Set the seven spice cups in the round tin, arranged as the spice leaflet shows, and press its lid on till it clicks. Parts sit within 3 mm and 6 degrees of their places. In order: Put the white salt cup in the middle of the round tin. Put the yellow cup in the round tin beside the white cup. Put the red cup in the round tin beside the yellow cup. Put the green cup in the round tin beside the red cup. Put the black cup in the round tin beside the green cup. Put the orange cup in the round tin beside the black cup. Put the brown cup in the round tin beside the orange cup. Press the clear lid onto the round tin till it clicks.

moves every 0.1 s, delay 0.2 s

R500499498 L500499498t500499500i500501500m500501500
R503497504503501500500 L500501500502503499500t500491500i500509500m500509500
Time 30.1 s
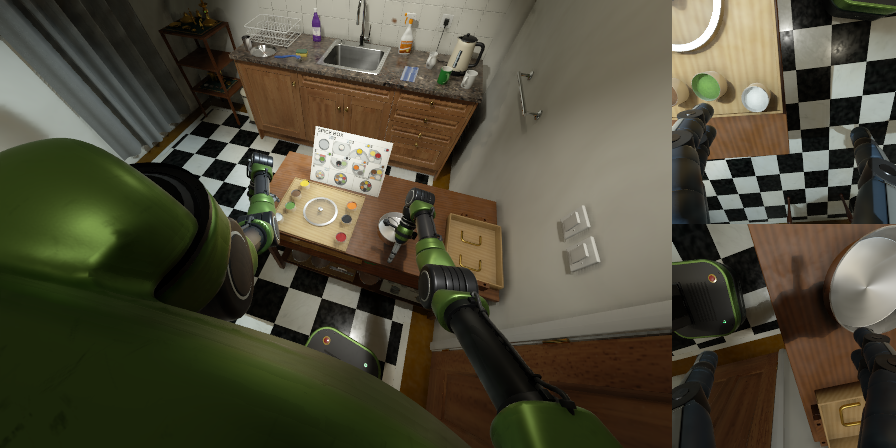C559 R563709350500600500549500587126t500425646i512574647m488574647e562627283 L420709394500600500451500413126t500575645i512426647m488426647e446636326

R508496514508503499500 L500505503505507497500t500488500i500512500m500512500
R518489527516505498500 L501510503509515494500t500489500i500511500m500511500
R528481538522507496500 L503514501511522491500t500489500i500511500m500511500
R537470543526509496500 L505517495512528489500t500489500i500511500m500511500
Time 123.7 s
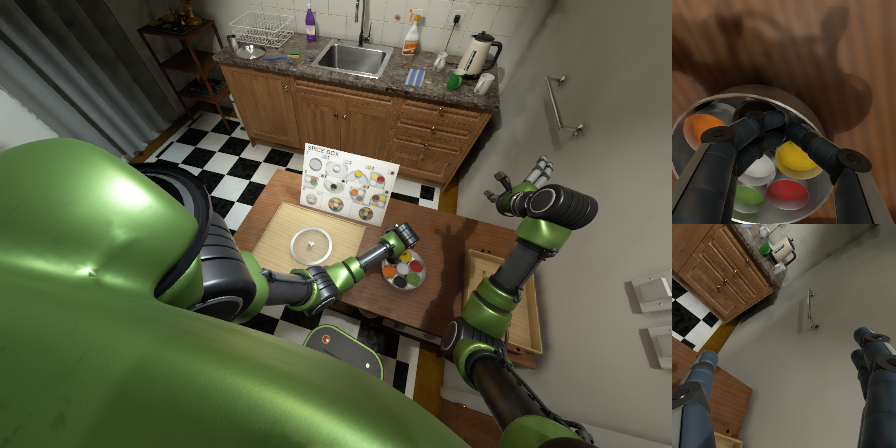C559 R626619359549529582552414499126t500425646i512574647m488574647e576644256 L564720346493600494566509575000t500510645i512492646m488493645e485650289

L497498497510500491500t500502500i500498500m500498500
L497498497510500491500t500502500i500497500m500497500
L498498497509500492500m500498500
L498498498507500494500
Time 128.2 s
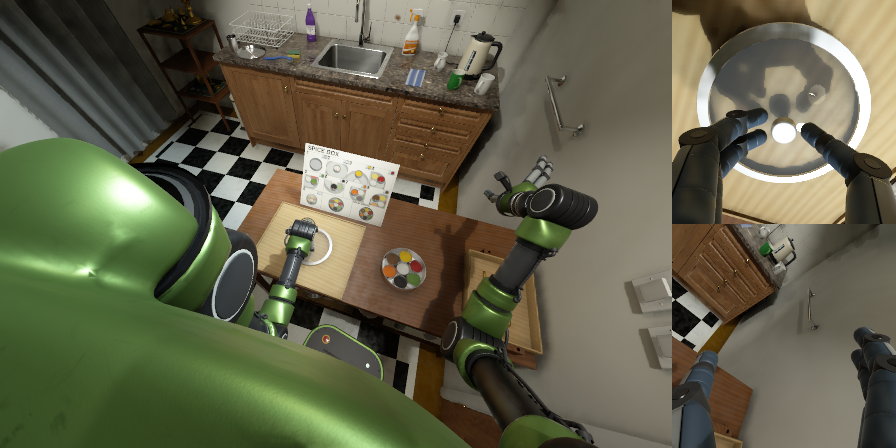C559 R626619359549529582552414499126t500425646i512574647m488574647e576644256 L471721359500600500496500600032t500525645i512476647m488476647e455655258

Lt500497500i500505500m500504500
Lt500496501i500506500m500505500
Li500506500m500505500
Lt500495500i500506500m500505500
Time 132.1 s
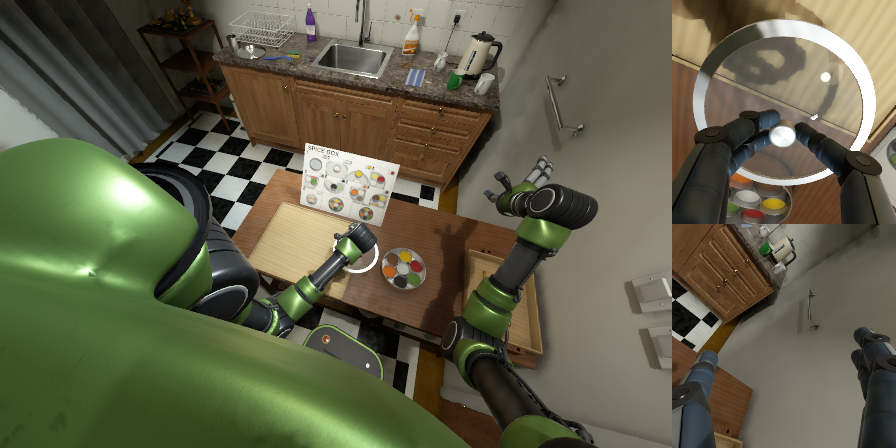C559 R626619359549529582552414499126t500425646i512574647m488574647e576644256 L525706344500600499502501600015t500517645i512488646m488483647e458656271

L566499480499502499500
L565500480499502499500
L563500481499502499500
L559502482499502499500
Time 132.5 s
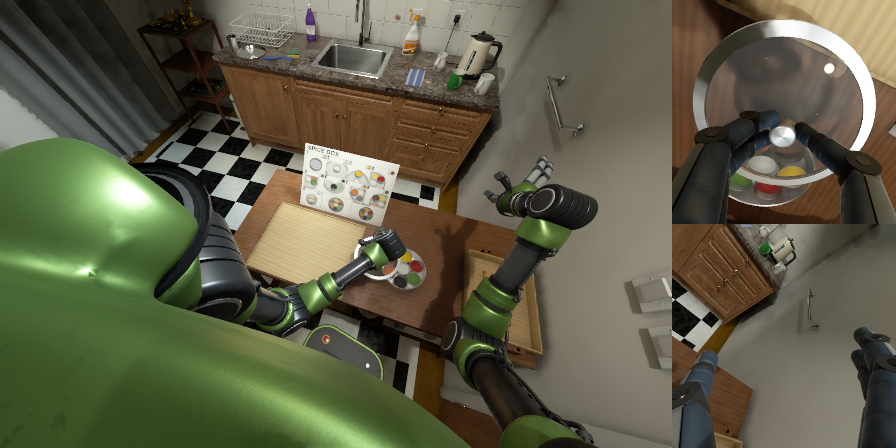C559 R626619359549529582552414499126t500425646i512574647m488574647e576644256 L546706338501600498504502600015t500517645i512488646m488483647e470655278

L553503484499502499500
L541503487
L528503490
L515501494
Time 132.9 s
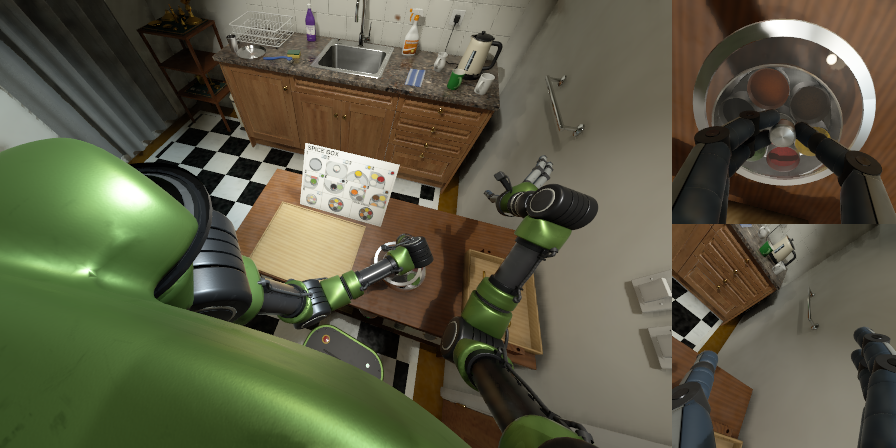C559 R626619359549529582552414499126t500425646i512574647m488574647e575644256 L564707332501600497507503600015t500517645i512488646m488483647e483651281

hold
hold
hold
hold
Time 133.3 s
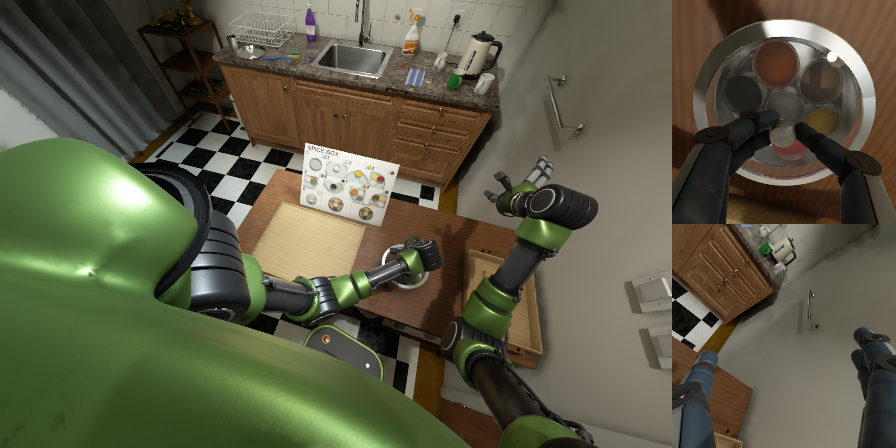C559 R626619359549529582552414499126t500425646i512574647m488574647e576644256 L568708331501600497507503600015t500517645i512488646m488483647e486650282

L499501498502500499500
L499505497504500499500
L499508496505501500500
L499510496
L499509499502500500500
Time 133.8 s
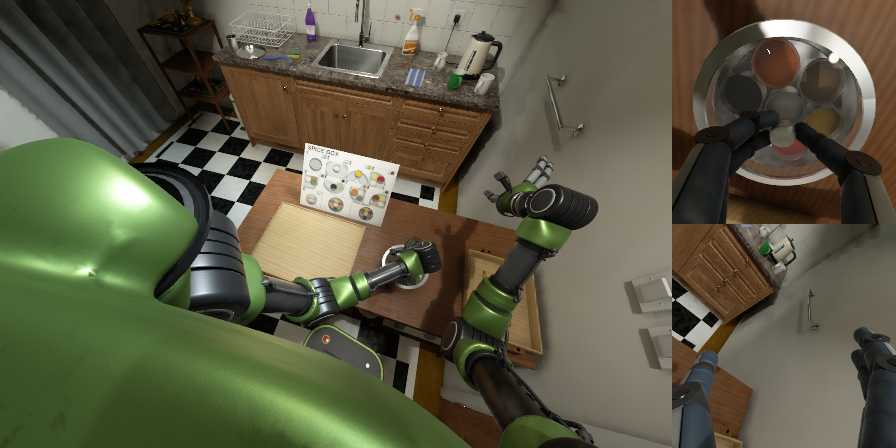C559 R626619359549529582552414499126t500425646i512574647m488574647e575644256 L568710330502600500507499600015t500517645i512488646m488483647e485651281

L499506502
L499504503498500500500
L499503503496500500500
L499504501
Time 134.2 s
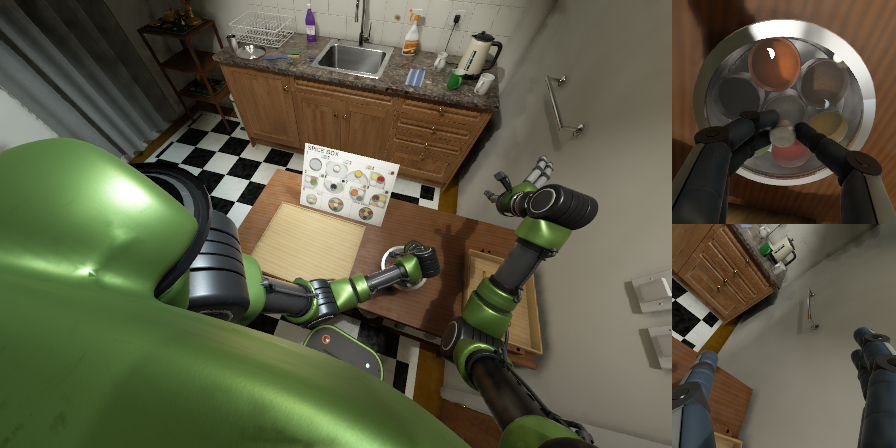C559 R626619359549529582552414499126t500425646i512574647m488574647e575644256 L568712331502600500507499600015t500517645i512488646m488483647e486651281

L499506500
L499508499499500500500
L499510499
L499511499t500480492m500519492
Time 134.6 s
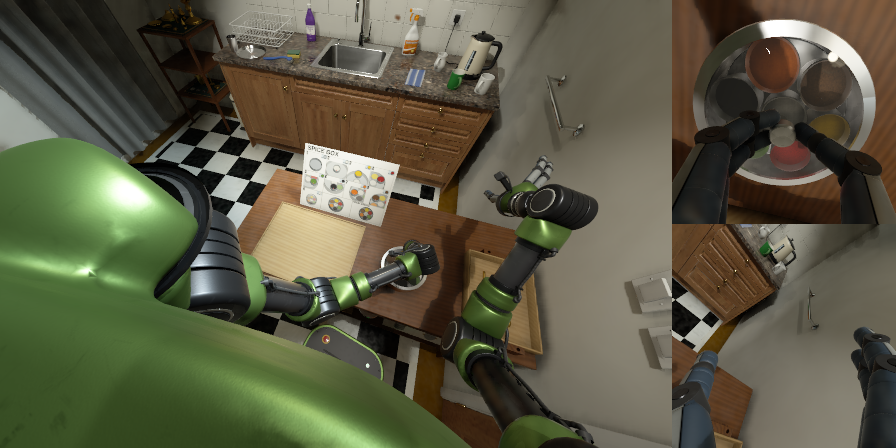C559 R626619359549529582552414499126t500425646i512574647m488574647e576644256 L568714331502600498507502600015t500517645i512488646m488483647e486650282

L499514499
hold
L499512498t500479491m500517494
hold
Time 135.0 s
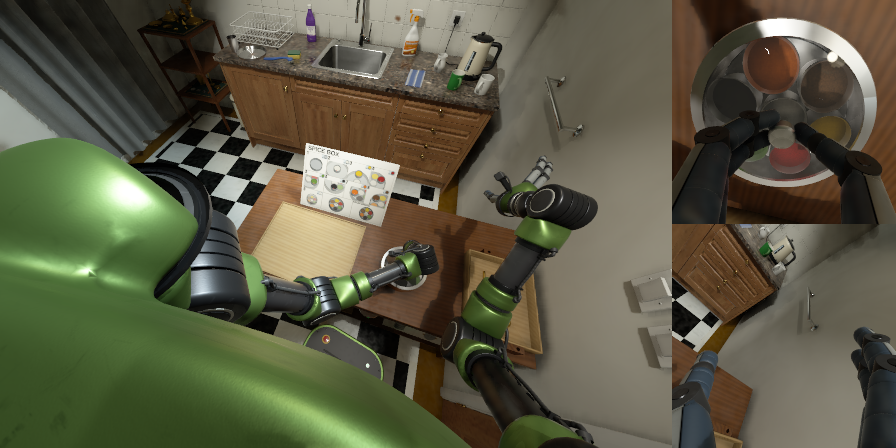C559 R626619359549529582551414499126t500425646i512574647m488574647e576644257 L569715332502600498507502600014t500517644i512487646m488483646e488650283

hold
L498507498
L498503498
L498499498
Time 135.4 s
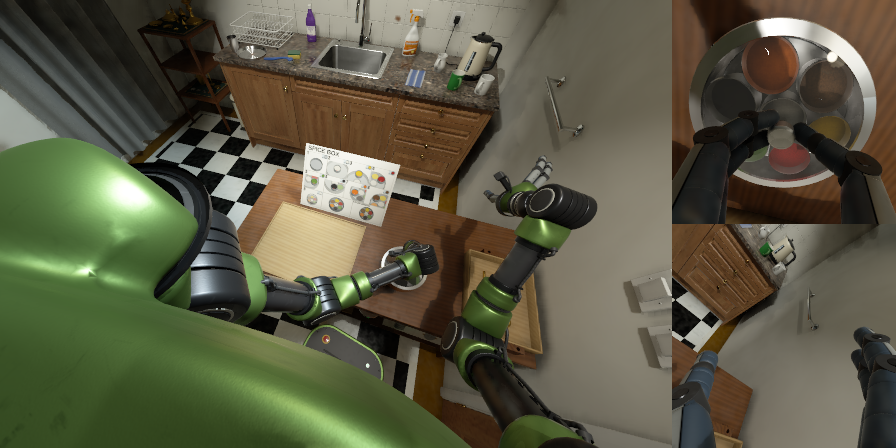C559 R626619360549529582551414499126t500425646i512574647m488574647e577644257 L569715332502600498507502600014t500516644i512487646m488482646e488650283

L499496497
L499496497
hold
hold
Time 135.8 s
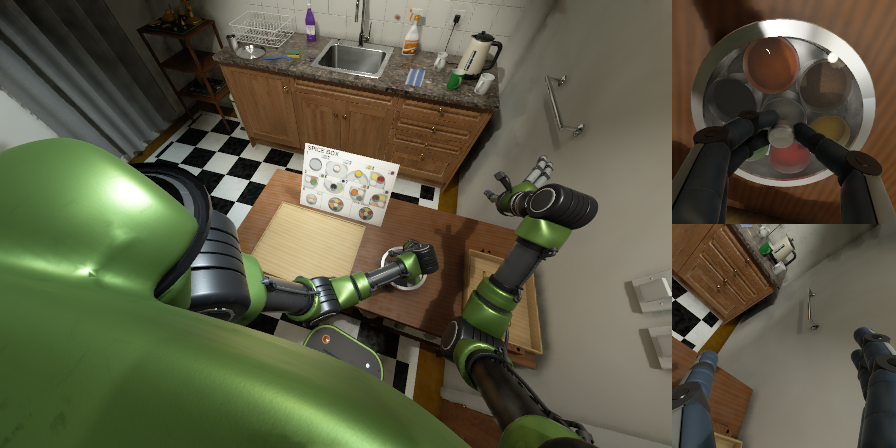C559 R626619359549529582552414499126t500425646i512574647m488574647e576644256 L568714331501600498507502600015t500517644i512487646m488482647e486650282

L499497498
hold
hold
L499498500
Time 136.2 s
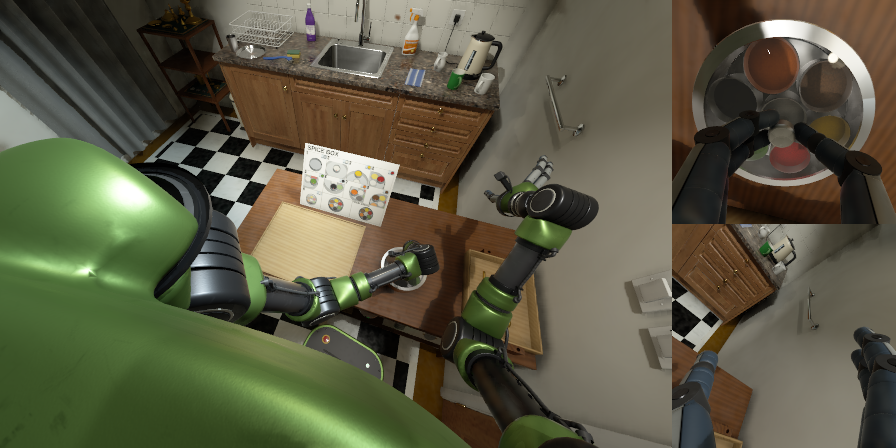C559 R626619359549529582552414499126t500425646i512574647m488574647e575644256 L568714331501600498507502600015t500517645i512487647m488482647e486650282

L499499500t500484494i500512495m500514495
Lt500495498i500504498m500505498
L499499499t500501500i500499500m500499500
Lt500502500i500498500m500498500
Lt500503500i500497500m500497500
Lt500504500i500496500m500496500
Lt500507500i500490499m500495499
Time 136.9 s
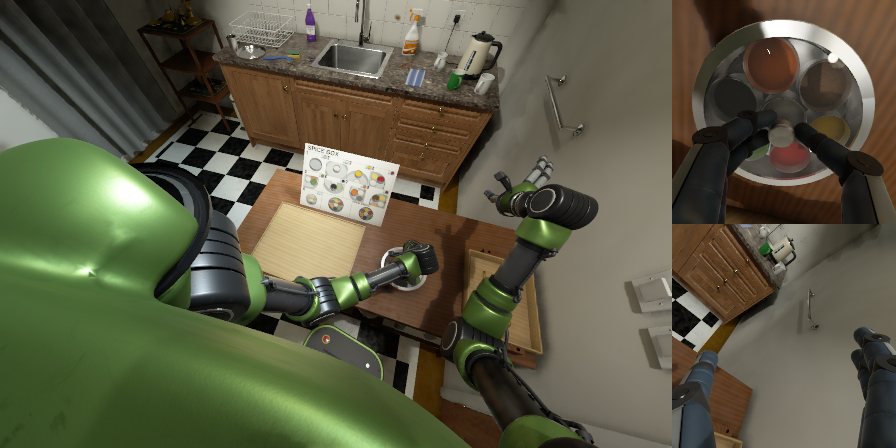C559 R626619359549529582552414499126t500425646i512574647m488574647e576644256 L568714331501600498507502600020t500519645i512485647m488480647e486650282

Lt500504501i500492500m500497500
Li500495500m500499500
L499500500
L499499500
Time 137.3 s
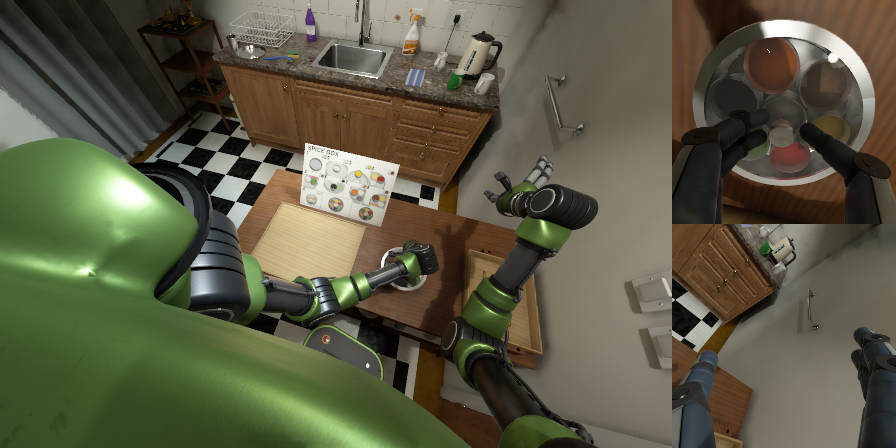C559 R626619359549529582552414499126t500425646i512574647m488574647e576644256 L568714331501600498507502600032t500525645i512477646m488476647e486650282

L499494500
L499486499
L497473498
L494462496
L484453491
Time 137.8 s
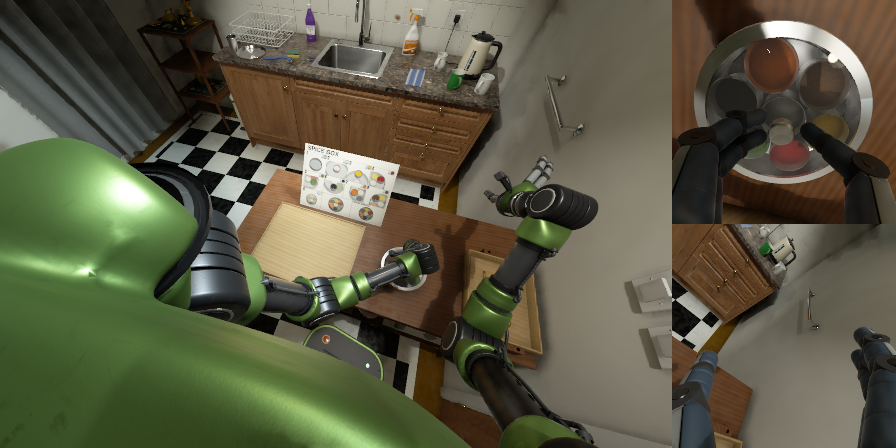C559 R626619359549529582552414499126t500425646i512574647m488574647e575644256 L568711331502600498507502600031t500525646i512476647m488476647e486650282

L473451485
L464453480
L463458479
L469468483
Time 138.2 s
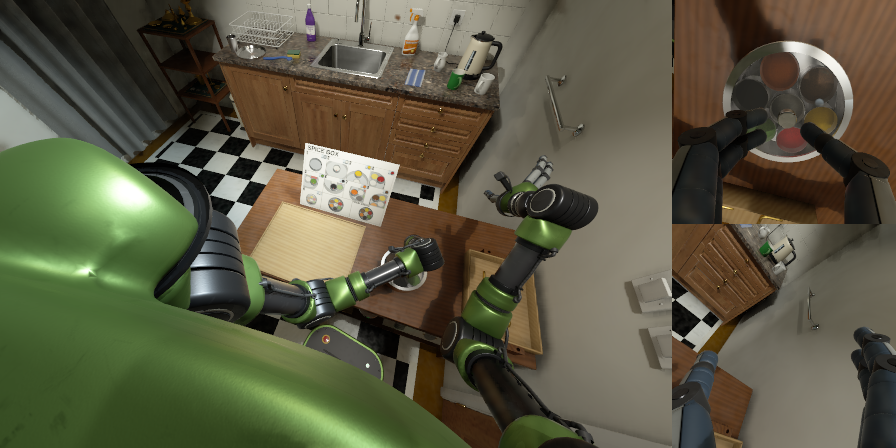C559 R626619359549529582552414499126t500425646i512574647m488574647e575644256 L562695327502600498507502600031t500525646i512476647m488476647e480653279

L478478488
L487488493
hold
hold
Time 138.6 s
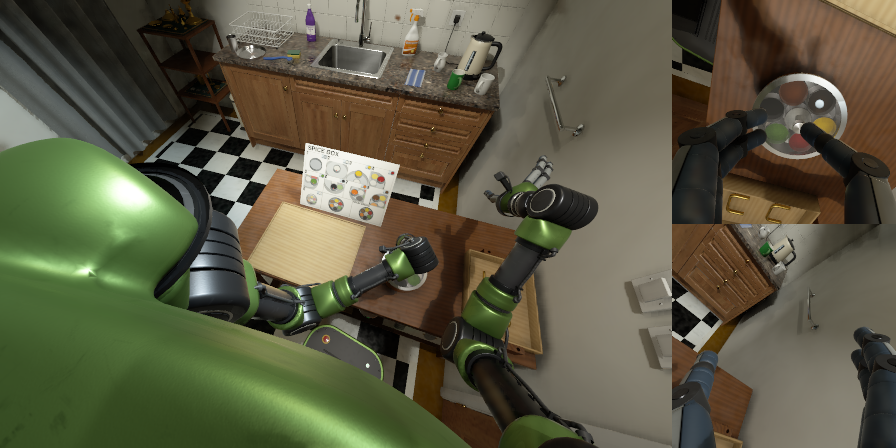C559 R626619359549529582552414499126t500425646i512574647m488574647e576644256 L554687323502600498507502600031t500525646i512476647m488476647e474654277

L499499499
hold
hold
hold
